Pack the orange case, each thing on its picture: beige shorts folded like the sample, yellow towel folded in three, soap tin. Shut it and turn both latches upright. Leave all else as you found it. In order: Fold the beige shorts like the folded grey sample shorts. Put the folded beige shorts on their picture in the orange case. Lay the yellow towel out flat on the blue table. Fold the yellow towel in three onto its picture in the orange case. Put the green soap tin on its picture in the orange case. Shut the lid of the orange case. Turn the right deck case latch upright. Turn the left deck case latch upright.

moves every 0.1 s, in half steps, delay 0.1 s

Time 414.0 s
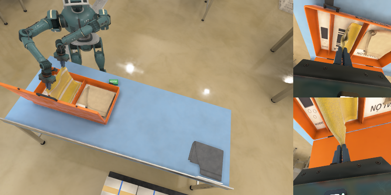C560 R347835443490592463596500473004e306775521 L363835502493597475596500473004e431758547

R496506500500500500500 Le502510496
hold
L500500500
hold
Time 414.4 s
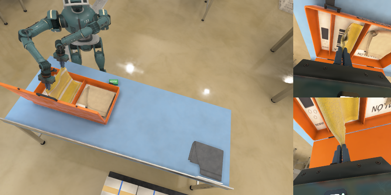C560 R346836443490593464596500473004e305776521 L362836502493597475596500473004e431760546

hold
hold
hold
hold
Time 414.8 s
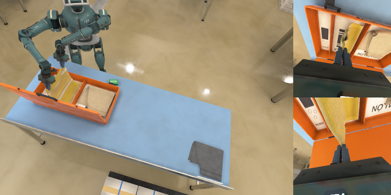C560 R346836443490593464596500473004e305776521 L362836502493597475596500473004e431760546

hold
hold
hold
hold
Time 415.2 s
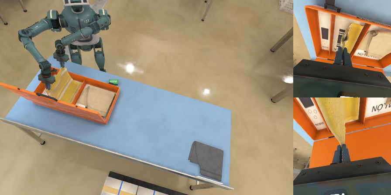C560 R346836443490593464596500473004e305776521 L362836502493597475596500473004e431760546

hold
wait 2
R494500502 L494500500
R488500505 L488500503498498500500
R482500505 L482502505
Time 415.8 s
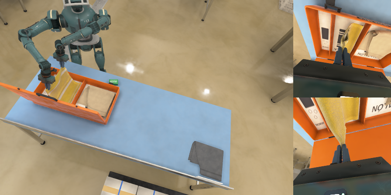C560 R345836444490593464596500473004e305776522 L361836502493597475596500473004e430760546

R478502505502500500500 L478502505e488512497
R476502506 L476502506498500502500e490514495
R476502506 L476502508e488512497
R474500508 L476502508498498500500e486512499
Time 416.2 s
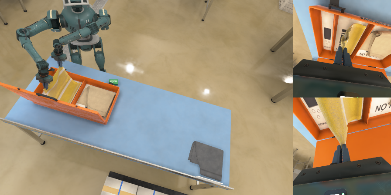C560 R340837445490593465596500473004e301776523 L356837503493596474596500473004e428762546

R474500508 L474502506498498500500e486516497
R476502506502498500500 L474500506e488518497
R476502506 L478502505498500500500e490522495
R480502505 L482502505e495530490
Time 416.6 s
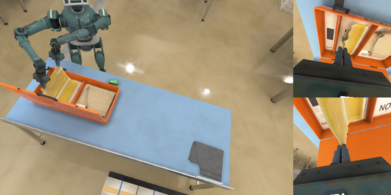C560 R335837447491593465596500474004e297776525 L351837505493596473596500473004e424766545

R486500505 L486502503e503532490
R494500502 Le502520494
R498500500 L498500500
hold
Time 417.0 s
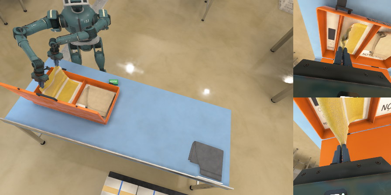C560 R332837447491593465596500474004e294776526 L349837505492596472596500473004e424771544

hold
hold
hold
hold
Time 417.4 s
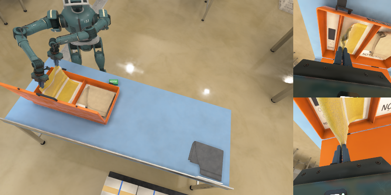C560 R332837447491593465596500474004e294776526 L349837506492596472596500473004e424771544

hold
hold
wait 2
R498506500 L500506500498498500500
R496514500 L498514500e506516496
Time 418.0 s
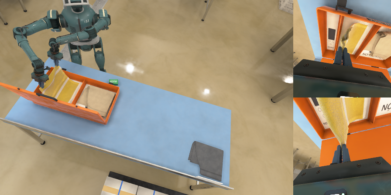C560 R332837447491593465596500474004e294776526 L349837506492596472596500473004e424771544

R494522500 L496522502498500502500e503528490
R494528500500500500500 L494526502498500502500e503534490
R494530502 L494530502496498500500e501536492
R496530502 L494530502496498500500e504534494
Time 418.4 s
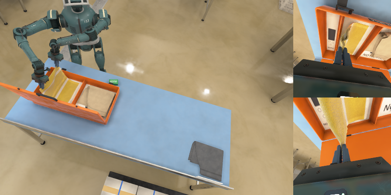C560 R331841447491593465596500473004e294778526 L348841506492595471596500473004e424776542

R496530500500500500500 L496530502e502534494
R498530500 L498530500498500500500e502530496
R498530500 L498530500e500530496
R500528500 L498530502498498500500e502526498
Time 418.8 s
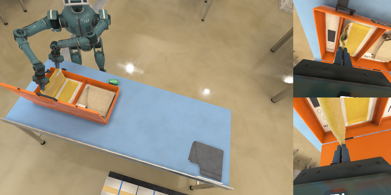C560 R330848448490593466596500473004e294780526 L347848506491594468596500473004e424784541

R500528500 L500528500498498502500e504522498
R500530502e506506496 L500528500498500500500e504524498
R500524500 L502524500498500500500
R500514500 L500516502
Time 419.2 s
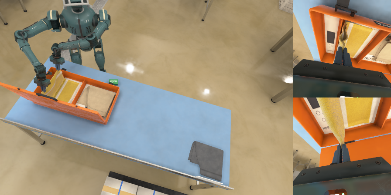C560 R330855448490593466596500473004e294783525 L347854506491594467596500473004e425790540

L500510502
R500502500 L500502500
hold
hold
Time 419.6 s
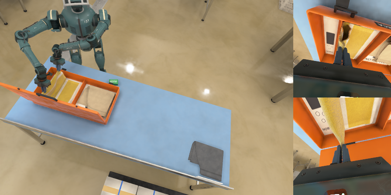C560 R330857448490593466596500473004e295783525 L347857506491594467596500473004e425791540

hold
hold
hold
hold
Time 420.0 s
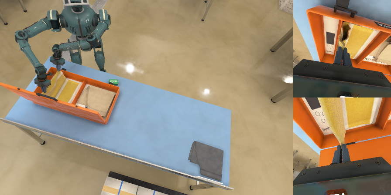C560 R330857448490593466596500473004e295783525 L347856506491594467596500473004e425791540

hold
hold
hold
hold
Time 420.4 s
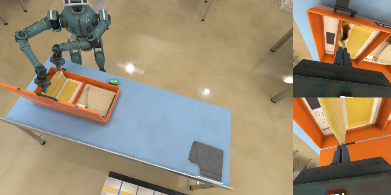C560 R330857448490593466596500473004e295783525 L347856506491594467596500473004e425791540

hold
hold
hold
R504502500 L504502500
R510502497 L510504497502500500500
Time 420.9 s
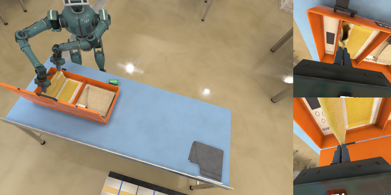C560 R330857448490593466596500473004e295783525 L347856506491594467596500473004e425791540

R518504495 L518506495
R526508494 L524506492504498498500
R530510494 L530508492506498498500
R532508492 L532510492
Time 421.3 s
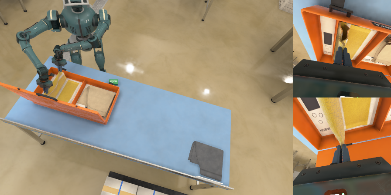C560 R335858447490593466596500473004e297784523 L351858505492595469596500474004e427791539

R534508492 L534512492504500500500
R534512492 L532512492506500498500
R532516492 L532514492506500498500
R532516492 L532516492504500498500
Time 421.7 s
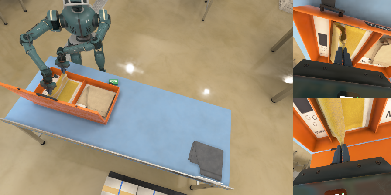C560 R342860445490593466596500473004e303785520 L358860503492596472596500473004e433793538

R532516492 L530518492504498500500
R530518492 L530518492504498500500
R530520492 L530520494504500498500
R528520492 L530520492504500498500
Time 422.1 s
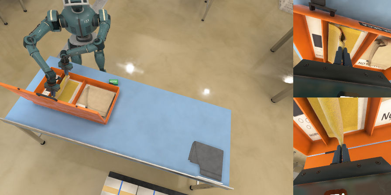C560 R348864443490593466596500473004e310788518 L364864501493597475596500473004e438795537

R526520494 L528520492504500500500
R526522494 L526522492504498500500
R526524494 L524526494504498498500
R524524494 L524526494504500498500e512506501
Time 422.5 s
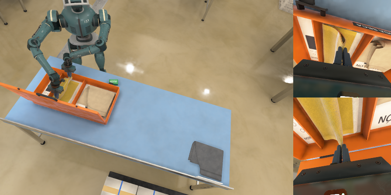C560 R354869441490593466596500473004e316791516 L370869500494597478596500473004e442798537

R524526494498498500500 L524524494
R524526492 L524526494504500500500
R522528495498500500500 L522528495
R522526495 L522528495504498498500
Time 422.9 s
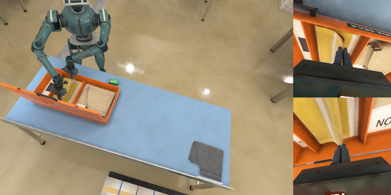C560 R359875440490593465596500473004e322795515 L375875498494598481596500473004e445800537

R520528495 L522528495
R518528495 L518530497504500500500
R518530497 L518530495504500500500
R516530497 L518530495
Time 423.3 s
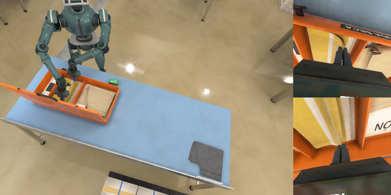C560 R363881439490593464596500473004e328800514 L379881497495599484596500473004e447804538

R516532497 L516532497502500498500
R516532497 L516530497
R514528497 L512528497504498500500
R510524497 L510524497504498500500
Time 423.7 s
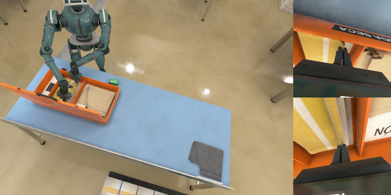C560 R366888438490593464596500473004e334806515 L383887496496599485596500473004e447808539

R506518498 L506520500
R504514500 L504514500
R502506500 L504506498
R502504500
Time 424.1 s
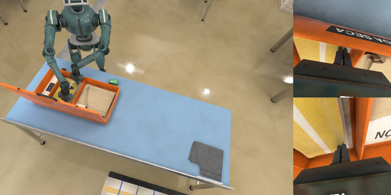C560 R368891437490593464596500473004e338810516 L384891496496599486596500473004e447811539

hold
hold
hold
R502500500500500500510 L502500500500500500510
R504500498500500500513 L504502500500500500513e500494498
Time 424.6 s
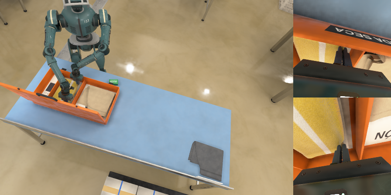C560 R368891437490593464596500473004e338810516 L384891496496599486596500473004e447811539

R506500498 L506502500
R506502498500498500519 L506500500500500500507
R508502497 L508502497
R508502497500500500517 L508502497500500498503
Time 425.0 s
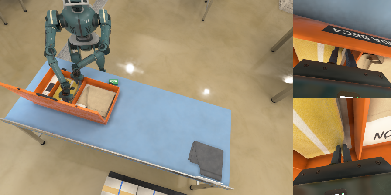C560 R369892437490593464596500473013e340811516 L385892496496599487596500473023e448810539

R508500499 L506502498
R504498500 L504500500
R504490498 L502492500
R504478498 L502482500
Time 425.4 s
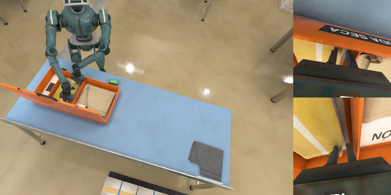C560 R370891437490593464596500473026e342812517 L387892495497599487596499473026e449810539

R504462500498500500500 L504470500
R500448500 L504462500
R498436500 L502450500
R498428502498500500500 L498444502
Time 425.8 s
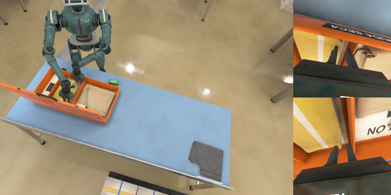C560 R371882436490592463596500473026e339806515 L387885495497599486596499473026e451807539

R498424504 L498442502e510464497
R496426504498500500500 L498442502e508462497
R494428506498500500500 L498442502e510464499
R491434513498498500500 L498444502e508470499
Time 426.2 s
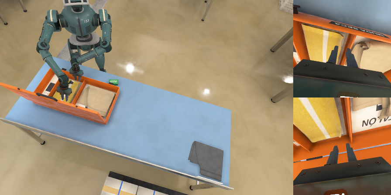C560 R370866438490592462596500473026e332795514 L387872496497599486596499473026e453799538

R484442523500494500500e458446505 L498444504e508470499
R476452536504492500500e449450510 L502448506502500502508e512470499
R471460546506490500500 L513454507
R468468554506488500500 L523460510502498500523
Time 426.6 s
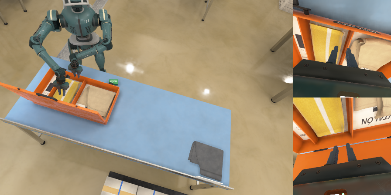C560 R366854444492592462597500478026e322784515 L387860497496599487596500473031e455793538

R464470557506486502500 L533468514
R464472557506486502500 L543474515502496498521
R464472557508486499500 L549478519
R464470557508488499500 L549480519502496500521
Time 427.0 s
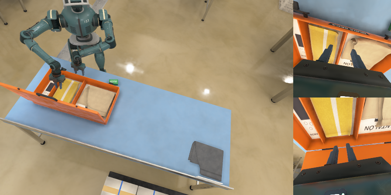C560 R359848456495594465599501488026e308777520 L395854500497599488597500476062e463788539

R464470557508488499500 L551480519504496500500
R464470559506486500500 L551480519504496500521e545482519
R464470559506486500500 L551480519502496500500
R464472557508488499500 L549480519502496500517
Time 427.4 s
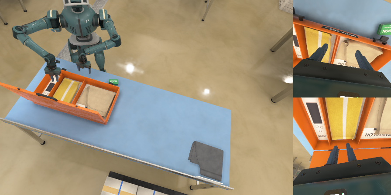C560 R351841469499595469600500498026e294774527 L407849504498599490598500478092e473785543

R467474550508488499500 L545482519504496500500
R473478544506490500500 L541484515504496498508
R478484534504494502500 L531488510
R486488523502496502500e483492517 L521492507
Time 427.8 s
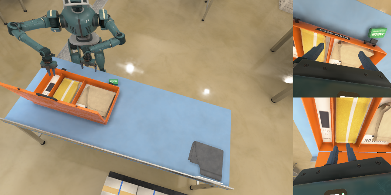C560 R345836480502596473600500506026e283773535 L416845507499600491598500481110e482783548

R493494511502498500500 L510498503
L504500502
hold
R500500500 L500500500500498500500
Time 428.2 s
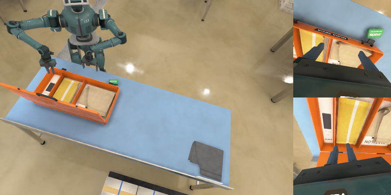C560 R343835482502597474600500508026e281773538 L418845508499600492598500481110e485782549

hold
hold
L520508503502498500500
L542518505502494500500
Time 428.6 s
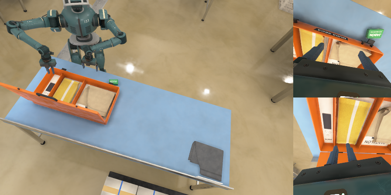C560 R343835482502597474600500508026e281773538 L418845508499600492598500482110e485782549

L569530507504490500500
L587536508506486500500e553514538
L593538508506484500500e553514542
L593538510504484500500e551514547
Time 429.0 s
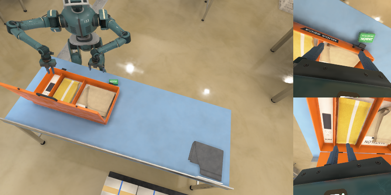C560 R343835482502597474600500508026e281773538 L434851510499600495600500491110e494785555

L595540510506484500500
L593540510506486500500
L585548508504488498500
L575560507504490498500
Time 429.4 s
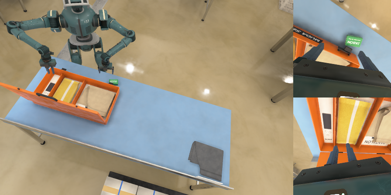C560 R343834482502597474600500508026e281773538 L454860511500600499600501502110e504789565

L560572504
L546580501500498500500e507528510
L534570500
L522552500
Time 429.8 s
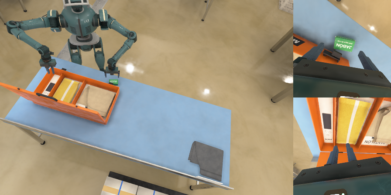C560 R343834482502597474600500507026e281773538 L466876512500600500600500505110e508796569

L512528501
hold
hold
hold
hold
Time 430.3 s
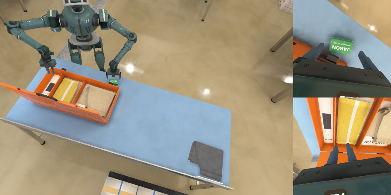C560 R343835482502597474600500508026e281773538 L468881512500600500600500505110e508799570

L498520498
L498538496
L498548496
L498546494
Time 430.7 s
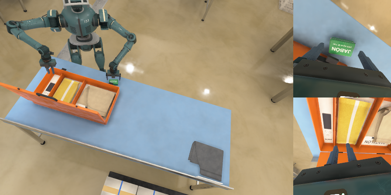C560 R343835482502597474600500507026e281773538 L468886511500600500600500506110e507801569

L500544496500498498500
L500542496
L500528498
hold
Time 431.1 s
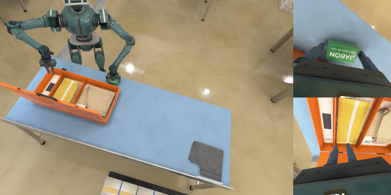C560 R343835482502597474600500507026e281773538 L468895510500600500600500506110e504806567

hold
hold
L500498500500500500496
hold
L500500500500500500496
